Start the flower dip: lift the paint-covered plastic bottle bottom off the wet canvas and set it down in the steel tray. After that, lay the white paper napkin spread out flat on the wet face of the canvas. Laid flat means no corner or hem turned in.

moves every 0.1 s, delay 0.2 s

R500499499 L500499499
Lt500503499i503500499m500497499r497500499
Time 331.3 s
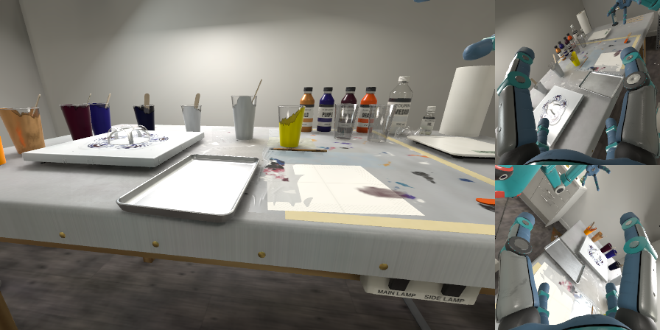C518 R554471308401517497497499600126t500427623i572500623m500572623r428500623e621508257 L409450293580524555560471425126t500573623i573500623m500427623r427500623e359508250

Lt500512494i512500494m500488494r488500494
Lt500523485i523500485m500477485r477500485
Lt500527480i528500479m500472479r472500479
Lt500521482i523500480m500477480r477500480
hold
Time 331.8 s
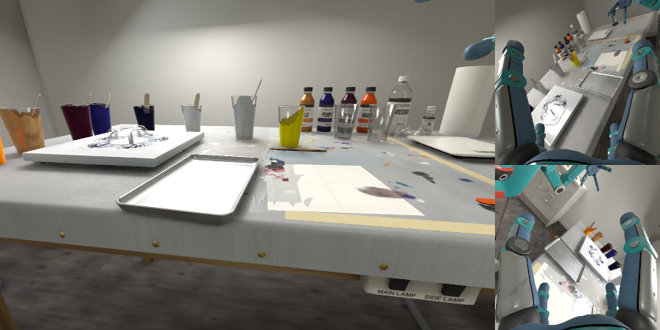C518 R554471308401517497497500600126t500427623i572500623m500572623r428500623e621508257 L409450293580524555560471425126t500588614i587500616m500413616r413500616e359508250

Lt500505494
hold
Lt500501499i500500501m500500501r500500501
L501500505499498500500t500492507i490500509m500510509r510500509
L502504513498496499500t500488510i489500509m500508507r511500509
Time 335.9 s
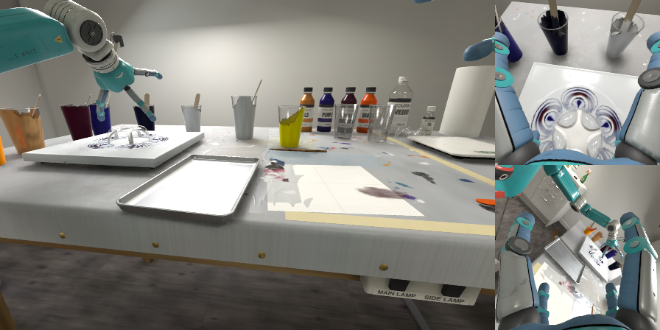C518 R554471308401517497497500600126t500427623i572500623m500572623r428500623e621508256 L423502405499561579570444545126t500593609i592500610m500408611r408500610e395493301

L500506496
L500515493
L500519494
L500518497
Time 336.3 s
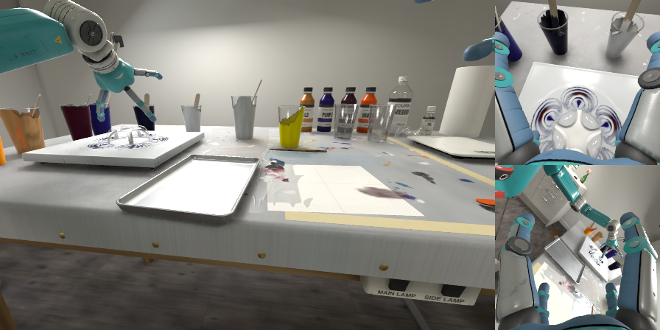C518 R554471308401517497497500600126t500427623i572500623m500572623r428500623e621508256 L423503404499561579570444545126t500593609i592500610m500408611r408500610e395494300

L501515498
L500510499
L500504499
hold
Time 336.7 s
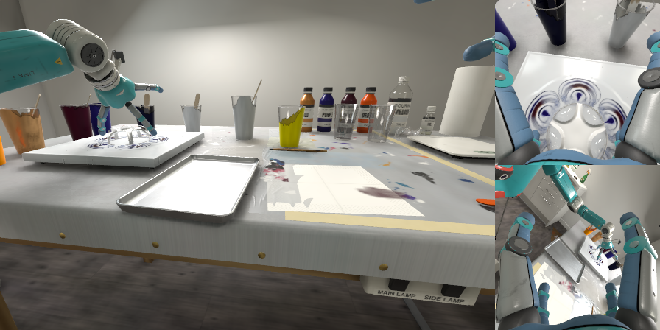C518 R554471308401517497497500600126t500427623i572500623m500572623r428500623e621508256 L423512403499562579570444545126t500593609i592500610m500408611r408500610e393499298

hold
hold
L500498498t500499501i498500501m500502501r502500501
L500499496t500496503i494500504m500506504r506500504
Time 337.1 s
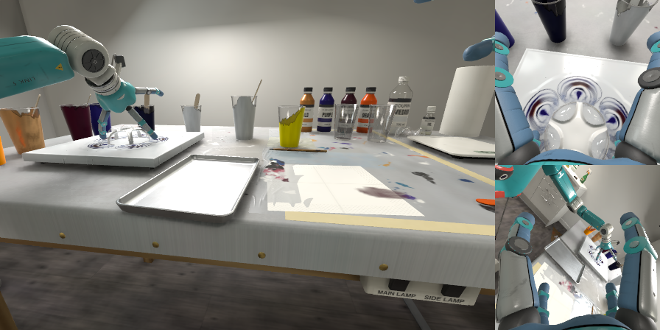C518 R554471308401517497497500600126t500427623i572500623m500572623r428500623e621508256 L423513403499561579570444545126t500593609i592500610m500408611r408500610e393499298

L499499495t500495504
L499499495t500495504i495500504m500505504r505500504
L500499495t500496504i495500504m500505504r505500504
L500499495t500492506i495500504m500505504r505500504
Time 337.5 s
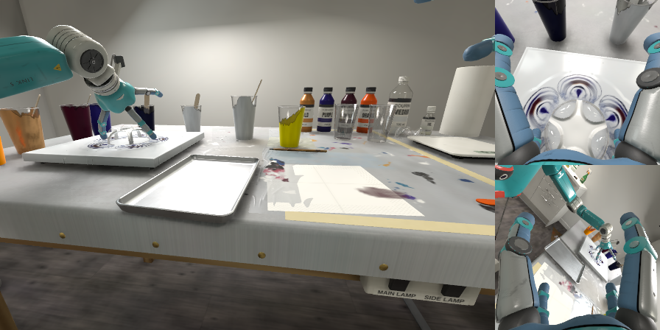C518 R554471308401517497497500600126t500427623i572500623m500572623r428500623e621508256 L423514401499561579570444545126t500590612i588500613m500412613r412500613e393500297

L500499496t500495504i494500504m500506504r506500504
L500499496t500493504i494500504m500506504r506500504
L500499496t500494503i493500504m500506504r507500504
L499499496t500495503i494500504m500506504r506500504
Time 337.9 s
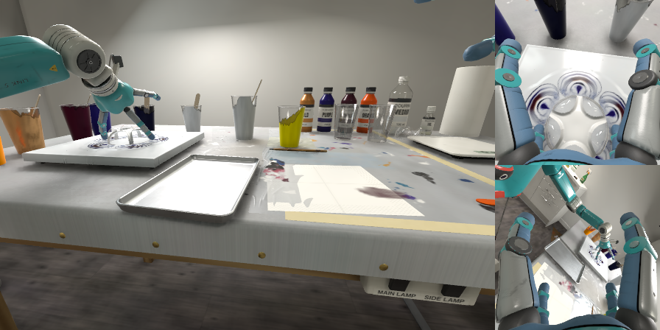C518 R554471308401517497497500600126t500427623i572500623m500572623r428500623e621508256 L423514400499561579570444545126t500583617i583500617m500417617r417500617e391501296

L500499496i494500503m500507503r506500503
L500499496t500494503i494500503m500508503r506500503
L500499497t500497502i494500502m500503501r502500501
L500499497t500497502m500499500
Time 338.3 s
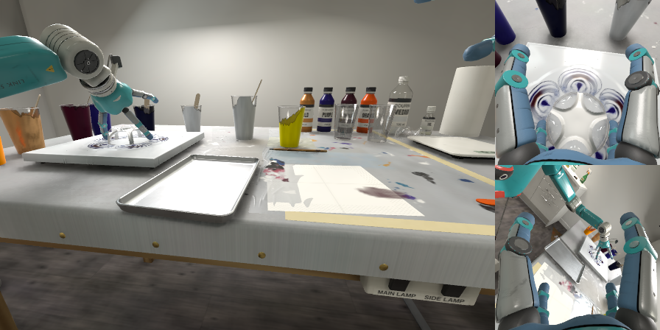C518 R554471308401517497497500600126t500427623i572500623m500572623r428500623e621508256 L423514398499561579570444545126t500577621i576500621m500424622r423500621e390501295

Lt500498501
L500499499t500496501
Lt500498501i495500502m500507503r508500503
Lt500495501i489500503m500513504r514500504
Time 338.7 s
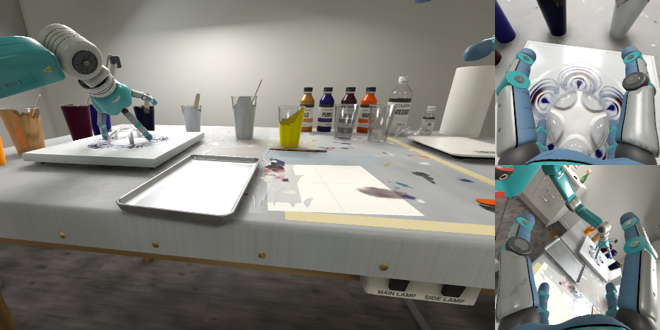C518 R554471308401517497497500600126t500427623i572500623m500572623r428500623e621508256 L423514397499561579570444545126t500573623i571500623m500424622r424500622e390501295

Lt500493502i484500504m500517505r518500505
Lm500516505r517500505
hold
Lt500498501i496500501
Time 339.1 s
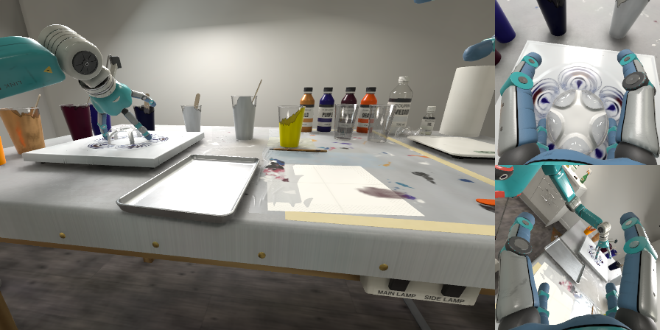C518 R554471308401517497497500600126t500427623i572500623m500572623r428500623e621508256 L423515397499562579570444545126t500568625i562500626m500427623r428500623e390501295

Lm500515504
Lt500499500
hold
hold
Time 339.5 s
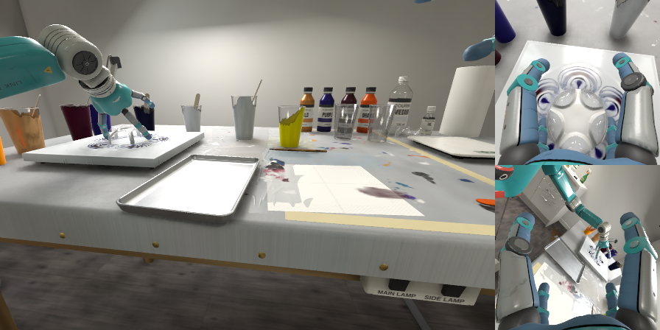C518 R554471308401517497497500600126t500427623i572500623m500572623r428500623e621508256 L423515397499562579570444545122t500564626i554500628m500428623r429500624e390501295

hold
hold
Lt500504499i505500499m500508503r509500503
Lt500501500i501500500m500512504r513500504
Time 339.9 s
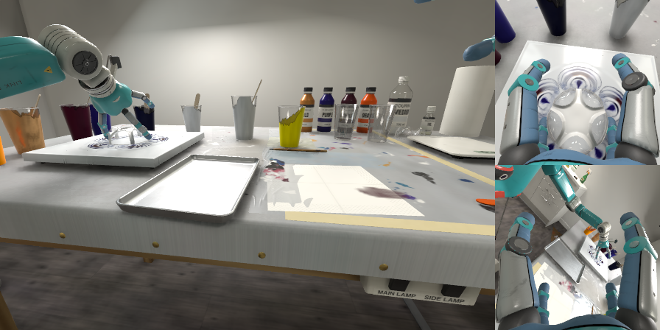C518 R554471308401517497497500600126t500427623i572500623m500572623r428500623e621508256 L423515397499562579570444545120t500563626i554500628m500429623r429500624e390501295

Li499500500m500513504r514500504
Lt500498500m500514504
Lt500499500r514500504
hold
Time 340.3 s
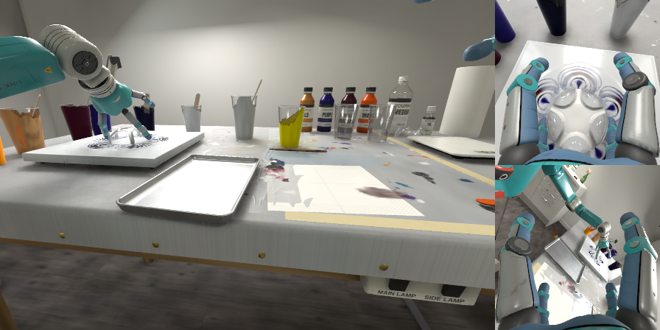C518 R554471308401517497497500600126t500427623i572500623m500572623r428500623e621508256 L423515397499562579570444545123t500565625i555500628m500428623r429500624e390501295

hold
hold
hold
hold
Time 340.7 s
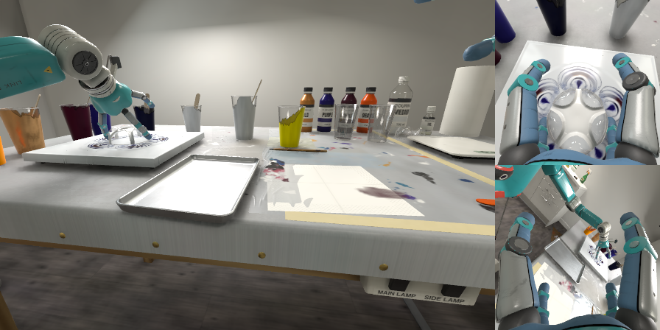C518 R554471308401517497497500600126t500427623i572500623m500572623r428500623e621508256 L423515397499562579570444545122t500564625i554500628m500429623r429500624e390501295

hold
hold
hold
hold
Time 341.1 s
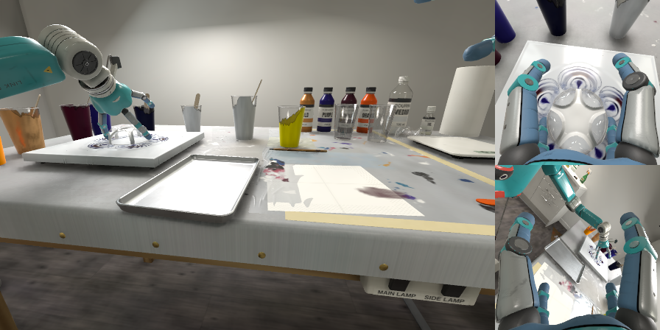C518 R554471308401517497497500600126t500427623i572500623m500572623r428500623e621508256 L423515397499562579570444545122t500564625i553500628m500429623r429500624e390501295

hold
hold
hold
hold
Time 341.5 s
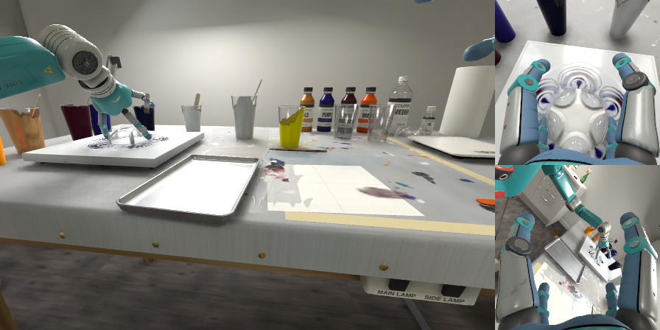C518 R554471308401517497497500600126t500427623i572500623m500572623r428500623e621508256 L423515397499561579570444545122t500564625i553500628m500429623r429500624e390501295

hold
hold
hold
hold
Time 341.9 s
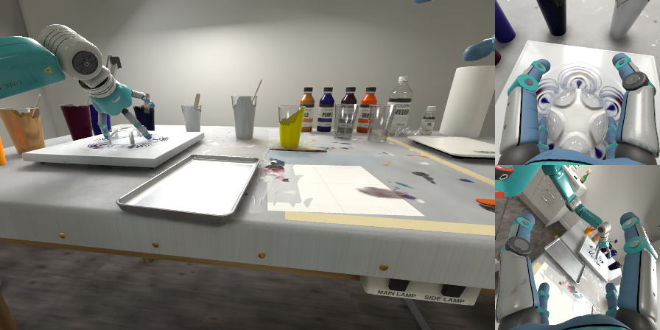C518 R554471308401517497497500600126t500427623i572500623m500572623r428500623e621508256 L423515397499561579570444545122t500564625i553500628m500429623r429500624e390501295

hold
hold
hold
hold
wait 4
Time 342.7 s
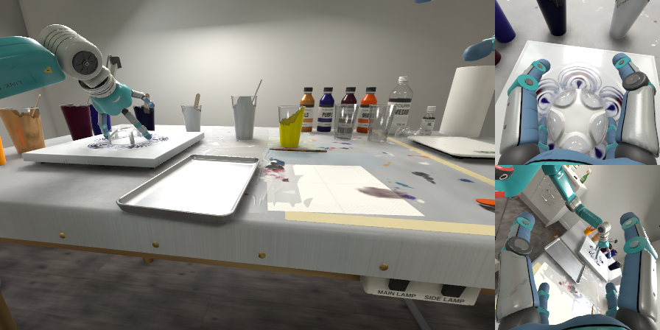C518 R554471308401517497497500600126t500427623i572500623m500572623r428500623e621508256 L423515397499561579570444545122t500564625i553500628m500429623r429500624e390501295

hold
hold
hold
hold
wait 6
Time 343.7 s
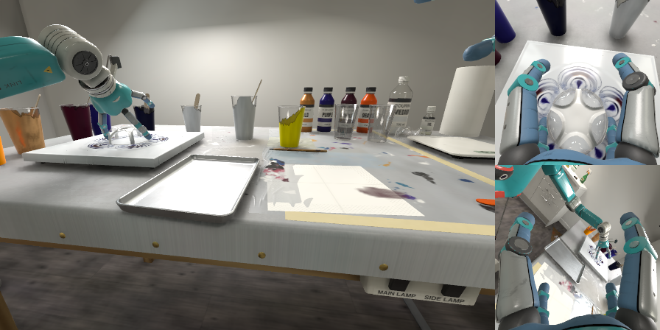C518 R554471308401517497497500600126t500427623i572500623m500572623r428500623e621508256 L423515397499561579570444545122t500564625i553500628m500429623r429500624e390501295

hold
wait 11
L500497499
L500492499
L500485500e502497503
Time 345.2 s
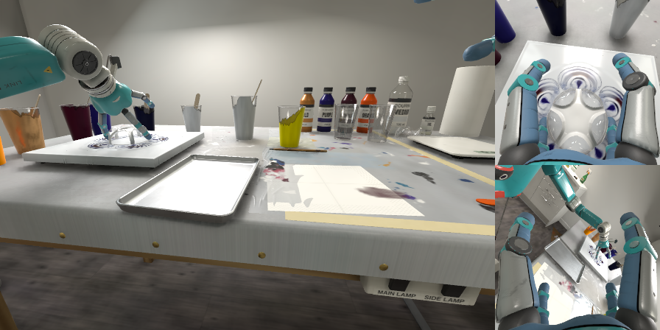C518 R554471308401517497497500600126t500427623i572500623m500572623r428500623e621508256 L423515397499561579570444545122t500564625i553500628m500429623r429500624e390501295

L500477500
L502472497
L508468488500502500500
L517472478500504500500
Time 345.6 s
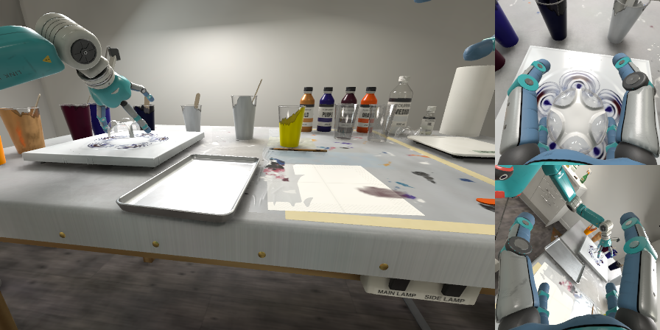C518 R554471308401517497497500600126t500427623i572500623m500572623r428500623e621508257 L423509398499562579570444545122t500564625i553500628m500429623r429500624e390499296

L526482469500506500500
L532493463499507500500
L533498461499507500500
L534499461499508500500
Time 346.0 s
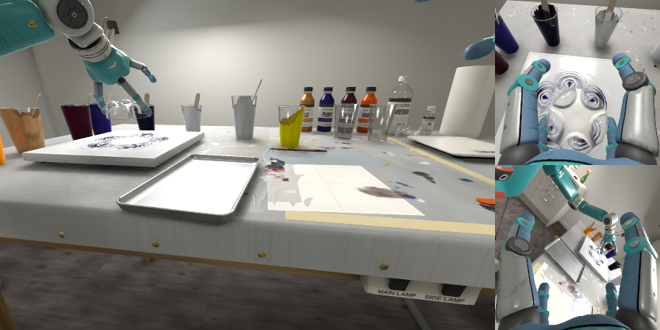C518 R554471308401517497497500600126t500427623i572500623m500572623r428500623e621508257 L431498389503561579572444540122t500564625i553500628m500429623r429500624e388496296

L534499461499508500500
L534499460499508500500e505509500
L534498460499508500500
L534498461500508500500
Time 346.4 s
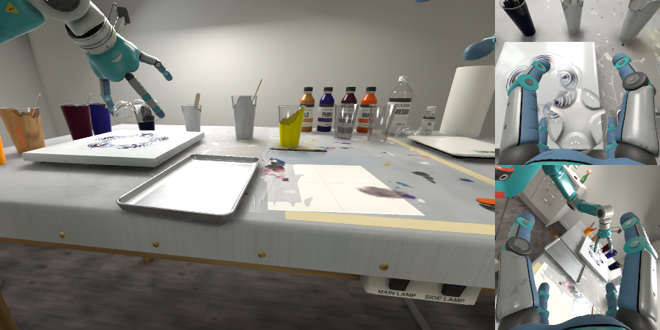C518 R554471308401517497497500600126t500427623i572500623m500572623r428500623e621508257 L446498371512562577577445532122t500564625i553500628m500429623r429500624e387499294

L535498461500508500500
L534498461499508500500
L534498461499508500500
L534499461499508500500e516498509
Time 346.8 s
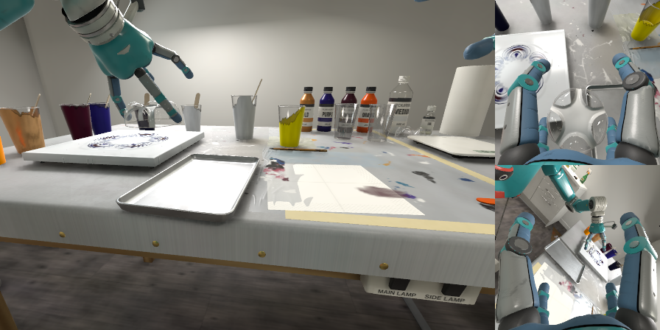C518 R554471308401517497497500600126t500427623i572500623m500572623r428500623e621508257 L461498354521563575580445523122t500564625i553500628m500429623r429500624e391502295

L532503463499508500500e514494509
L528510466499507500500e514501506
L521519475499505500500e511510501
L513525485e504516495
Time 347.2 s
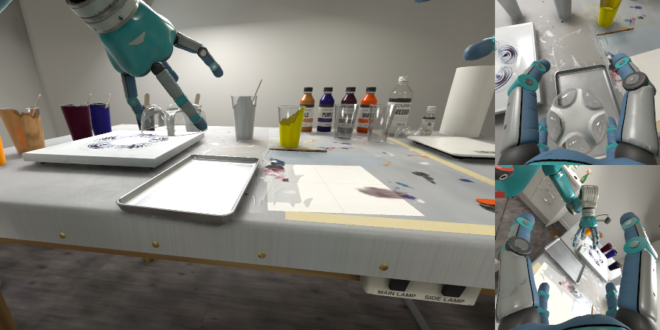C518 R554471308401517497497500600126t500427623i572500623m500572623r428500623e621508256 L477500335531564571583446513122t500564625i553500628m500429623r429500624e399502300

L505522493500501500500e499515493
L502514497
L500506499
hold
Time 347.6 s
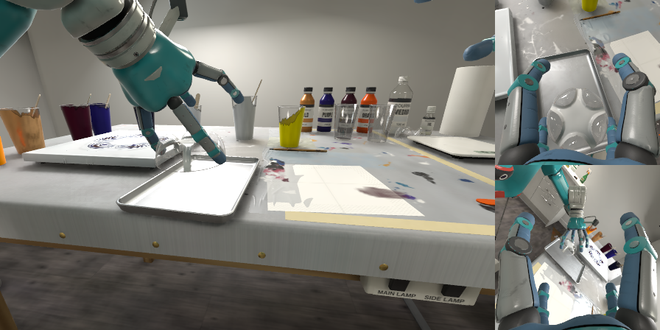C518 R554471308401517497497500600126t500427623i572500623m500572623r428500623e621508256 L482509329533564569584446510122t500564625i553500628m500429623r429500624e400507298

hold
hold
hold
L500499499
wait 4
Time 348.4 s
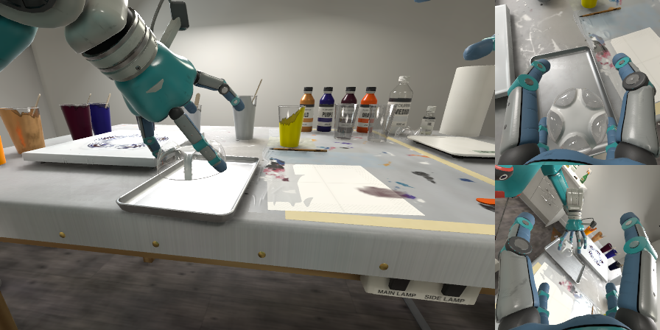C518 R554471308401517497497500600126t500427623i572500623m500572623r428500623e621508257 L482511329533564569584446510122t500564625i553500628m500429623r429500624e400507297

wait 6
L498506500
L497514500
L496517499
L497517499
L498514499
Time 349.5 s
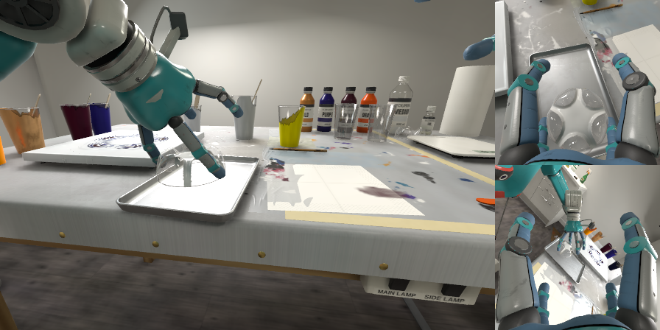C518 R554471308401517497497500600126t500427623i572500623m500572623r428500623e621508257 L482514329533564569584446510122t500564625i553500628m500429623r429500624e398509296

L499509499
L500503499t500504499i506500498m500508502r508500502
L500500499t500511496i518500495m500499499r499500499
Lt500515494i525500492m500493496r492500496
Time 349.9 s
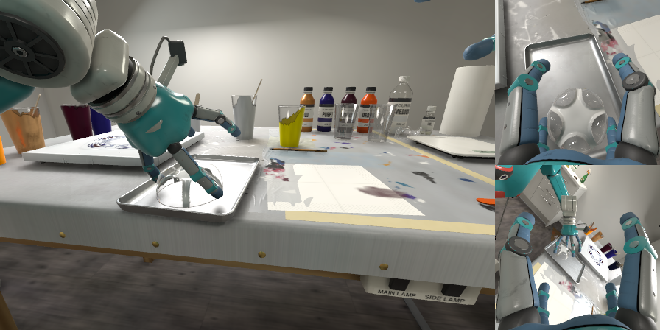C518 R554471308401517497497500600126t500427623i572500623m500572623r428500623e621508257 L481521329533564569584446510122t500564625i553500628m500429623r429500624e396513293

Lt500512495i521500493m500492496r492500496
Lm500493496r492500496
Lm500496498r496500498
Lm500499499r499500499
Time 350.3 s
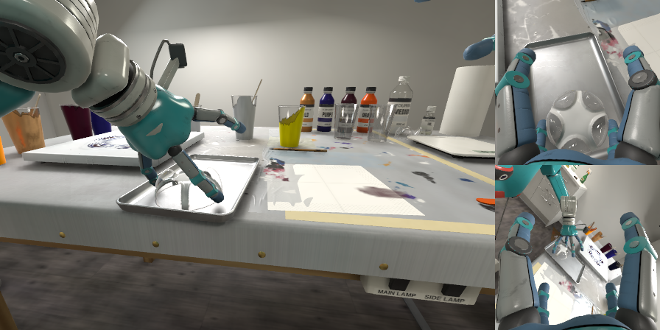C518 R554471308401517497497500600126t500427623i572500623m500572623r428500623e621508257 L481521329533564569584446510126t500577621i574500622m500423621r423500621e396513292

Li501500499
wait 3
Lm500500501
hold
hold
L500492500
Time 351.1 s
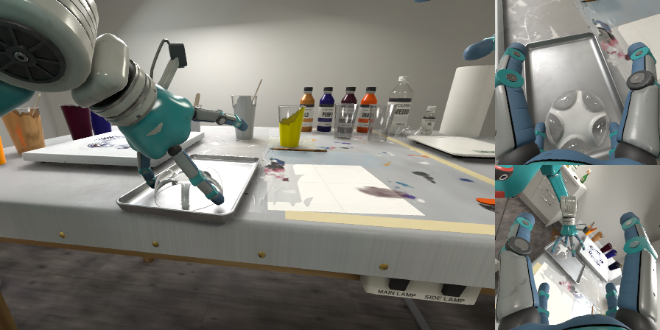C518 R554471308401517497497500600126t500427623i572500623m500572623r428500623e621508257 L481521329533564569584446510126t500579619i579500619m500420619r420500619e396513292

L500483500
L504473502
L510467506500501500500t500495503i497500502m500506503r503500502
L519468514499504501500t500488504i489500504m500514504r510500504
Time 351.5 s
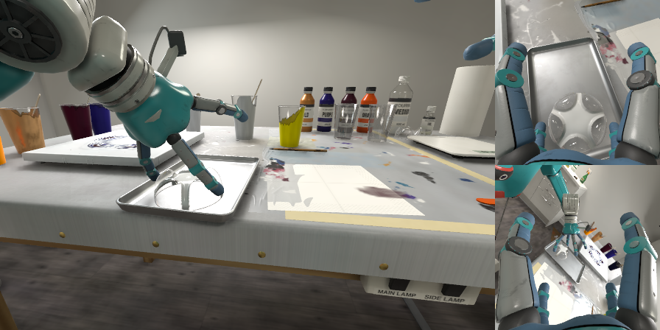C518 R554471308401517497497500600126t500427623i572500623m500572623r428500623e621508257 L481516330533564569584446510126t500579619i579500619m500420620r420500619e397511294

L528474522497507502500t500488503m500514503r511500504
L535486527496511503500i490500503r510500503
L539499529495514504500i488500501m500512500r512500501
L540506531495516505500i487500500m500512500r513500500
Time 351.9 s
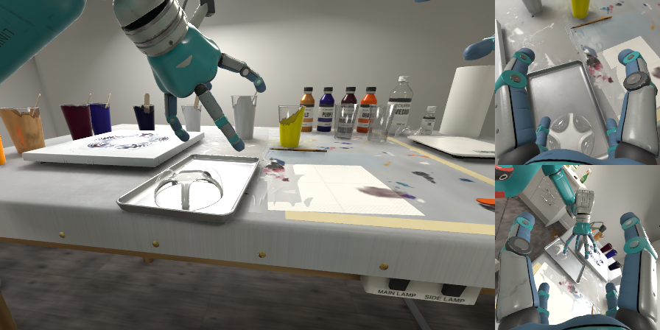C518 R554471308401517497497500600126t500427623i572500623m500572623r428500623e621508257 L491504337537567564585448505122t500568623i570500622m500433623r429500622e406502302

L540508531495516505500t500499500i488500500m500512500r512500500
L537511528495515504500t500492500i489500500m500512500r512500500
L533515525495513503500t500490500i488500500m500512500r513500500
L526521520497510503500t500489500i488500500m500512500r513500500
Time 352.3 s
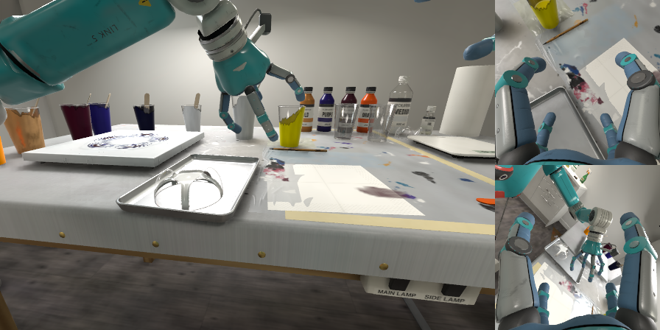C518 R554471308401517497497500600126t500427623i572500623m500572623r428500623e621508257 L509508350545575548588454489107t500566623i557500623m500446623r443500623e419496307

L519524514499507502500t500491500i488500500m500505500r512500500
L511520508t500491500i495500500m500505500r505500500
L504513503500501500500t500491500i495500500m500504500r505500500
L501507500t500490500i497500500
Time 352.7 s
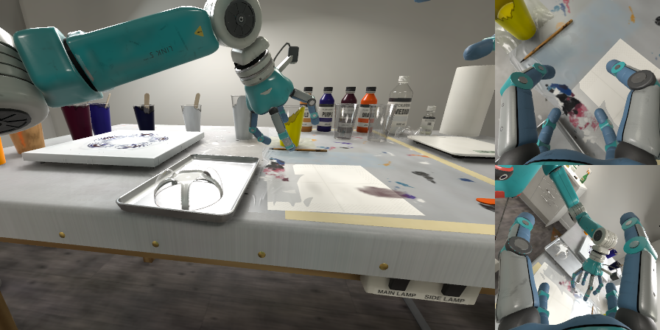C518 R554471308401517497497500600126t500427623i572500623m500572623r428500623e621508256 L520517358548579538588457479083t500553623i544500623m500457623r457500623e431495308

Lt500494500i499500500m500501500r501500500
Lt500498500i492500499m500507499r508500499
Lt500497500i499500500m500501500r501500500
Li496500500m500504500r503500500
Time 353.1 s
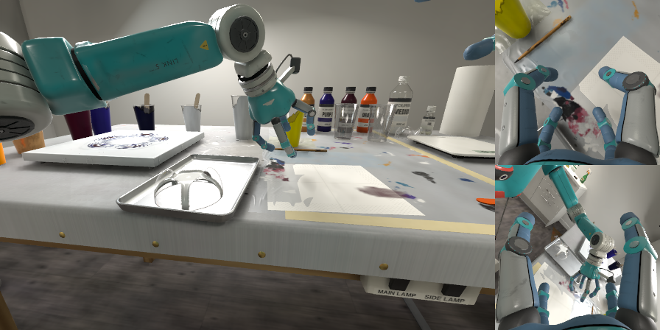C518 R554471308401517497497500600126t500427623i572500623m500572623r428500623e621508256 L521520359548579538587457478070t500543623i541500623m500460623r459500623e432497308

L499503499t500497500i502500501m500498501r498500501
L499507499t500498500i502500500m500498500r498500500e501508497
L500510499i502500500r498500500
L500510499
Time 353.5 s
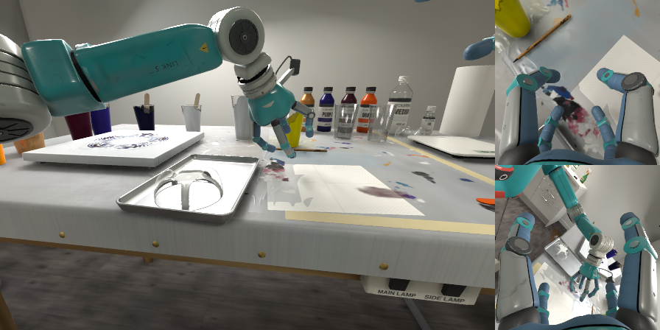C518 R554471308401517497497500600126t500427623i572500623m500572623r428500623e621508257 L521522359548579538587457478065t500541623i538500623m500462623r462500623e432497308

L500509499
L500507499
L500506499
L500505499
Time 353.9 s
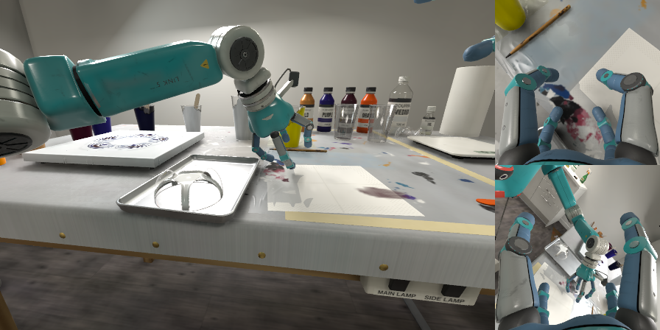C518 R554471308401517497497500600126t500427623i572500623m500572623r428500623e621508256 L521527358548579538588457478066t500540623i540500623m500461623r460500623e432501306

hold
L499501499
hold
Lr498500501
Li499500500r500500501
L499502500t500495499i493500499m500506499r506500499
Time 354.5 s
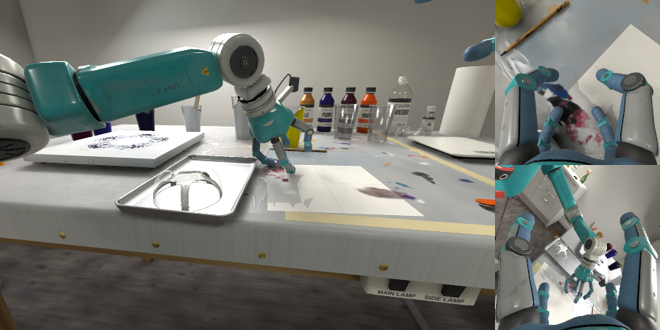C518 R554471308401517497497500600126t500427623i572500623m500572623r428500623e621508256 L521529358549579538587456478065t500540623i540500623m500461623r462500623e432502306

L499503499t500490498i486500497m500513498r513500498
L499503498t500483495i477500493m500523493r522500493
L499501498t500482495i476500492m500523492r523500492
L499499498t500484495i479500492m500521492r521500492
L499499497t500504504i509500505m500491505r490500505
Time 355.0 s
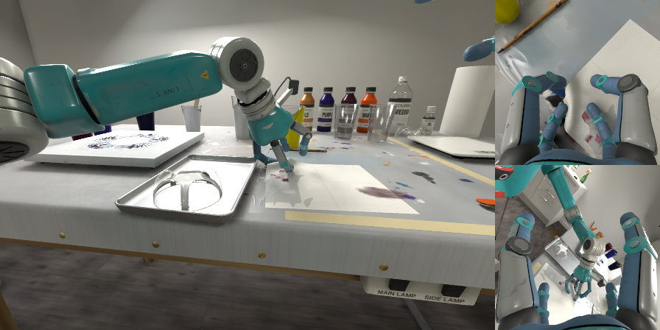C518 R554471308401517497497500600126t500427623i572500623m500572623r428500623e621508256 L520530358548579538588457478038t500527620i524500619m500476619r477500619e432502306

L498500497t500509505
L498500497t500507505i513500507m500487507r486500507
L499500497m500495503r495500503
Lt500497501i497500501m500501502r501500502
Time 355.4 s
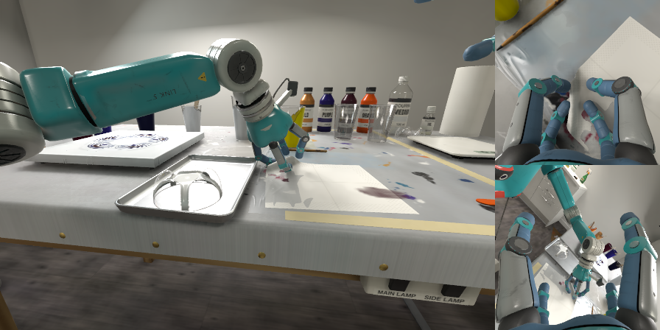C518 R554471308401517497497500600126t500427623i572500623m500572623r428500623e620508256 L520530357548579538588457478036t500526622i524500622m500476621r477500621e431503305

L499502498t500497499i495500499m500503500r502500500
L499502497t500490496i486500495m500512496r511500496
L499502497t500497500i497500500m500502500r501500501
L499502498t500494498i493500497m500507497r506500498
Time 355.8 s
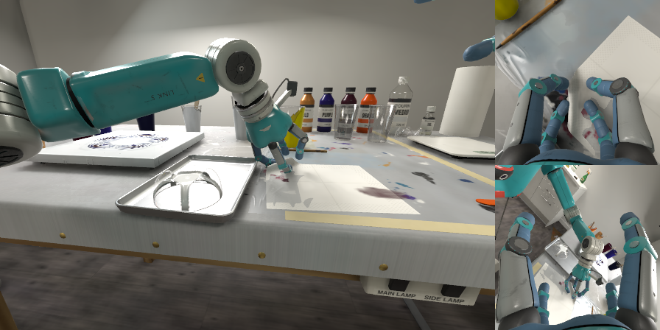C518 R554471308401517497497500600126t500427623i572500623m500572623r428500623e621508256 L520531356549579538587457478032t500524623i523500623m500478622r479500622e430503305

L499500498t500501502i502500503m500498503r497500503
L499501497t500498501i499500502m500500502r500500502
L499501497t500499502m500500503r499500503
L498503496t500496501i496500501m500502502r501500502
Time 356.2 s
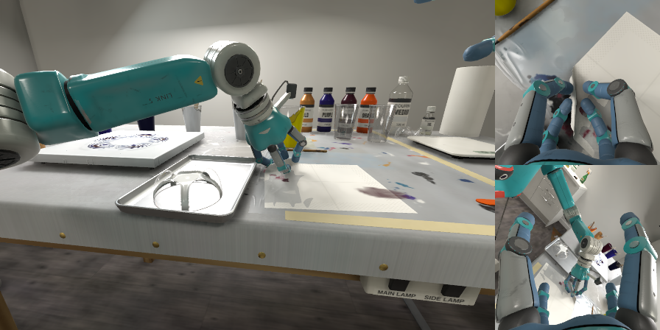C518 R554471308401517497497500600126t500427623i572500623m500572623r428500623e621508256 L519531356548579538587457478021t500519622i517500622m500484621r484500621e430504305

Lt500497500i497500500m500500501r500500501
Lt500493497i489500495m500507497r507500497
Lt500499499i498500499m500499500r498500501
Lt500494497i492500496m500506497r505500498
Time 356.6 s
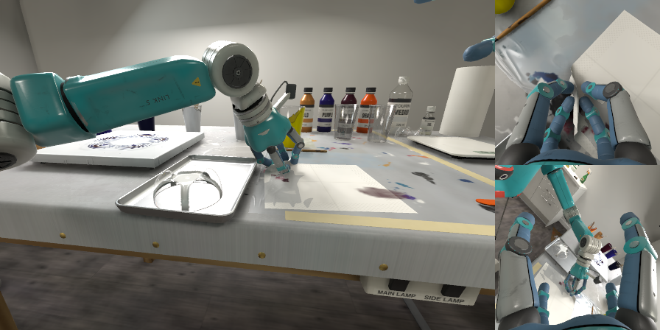C518 R554471308401517497497500600126t500427623i572500623m500572623r428500623e621508257 L519532355549578538587457478014t500516623i515500623m500488622r488500622e429505305

Lt500488494i484500491m500515492r514500492
Lt500481488i475500481m500524482r523500483
Li477500483m500524483r523500483
hold
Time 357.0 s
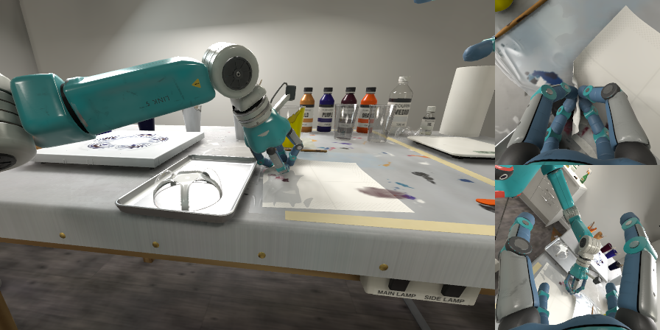C518 R554471308401517497497500600126t500427623i572500623m500572623r428500623e621508256 L519532355548579538588457478005t500510620i508500620m500492620r492500620e429505305

hold
hold
hold
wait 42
L500498499
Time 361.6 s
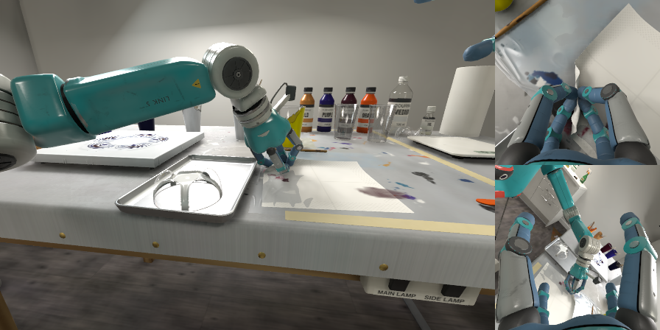C518 R554471308401517497497500600126t500427623i572500623m500572623r428500623e621508256 L519532355548579538588457478003t500509620i507500619m500492620r492500620e429505305

L500493499
L500486499
L499481500
L498479500500499500500
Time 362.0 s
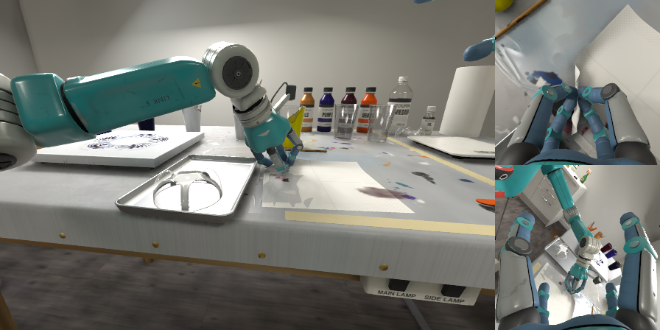C518 R554471308401517497497500600126t500427623i572500623m500572623r428500623e621508256 L519532355548579538588457478003t500509620i507500619m500492620r492500620e429505305

L495475501500498500500
L492472502500498500500
L490472502500498500500
L490473502500497500500
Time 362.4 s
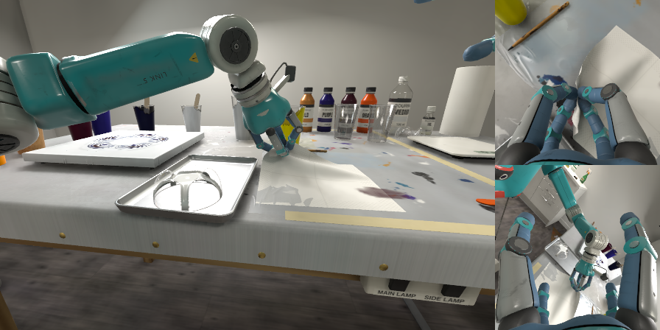C518 R554471308401517497497500600126t500427623i572500623m500572623r428500623e621508256 L517521355548579539588457480003t500509620i507500619m500492620r492500620e428498307

L493480502
L495487501500499500500
L498493500
hold
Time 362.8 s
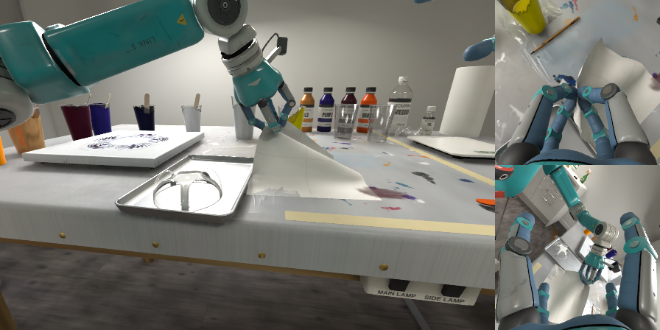C518 R554471308401517497497500600126t500427623i572500623m500572623r428500623e621508256 L513512356546579540589457483003t500509620i507500619m500492620r492500620e426494308

L500498499
hold
hold
hold
hold
